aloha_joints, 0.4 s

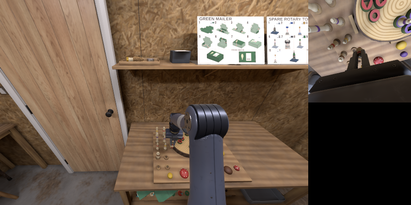R joints -1 38 84 1 58 5, 531 12 140, -1 1 -100, -7 -100 -1, 13. Torso joints 508. Base. Camera 32 152 760, 87 -1 -49, -1 -100 0
[-0.021, 0.670, 1.459, 0.009, 1.019, 0.085, 0.12, 0.508, 0.000, 0.000, 0.000]

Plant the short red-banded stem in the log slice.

[0.100, 0.820, 1.190, 0.002, 1.135, -0.095, 0.00, 0.508, 0.000, 0.000, 0.000]
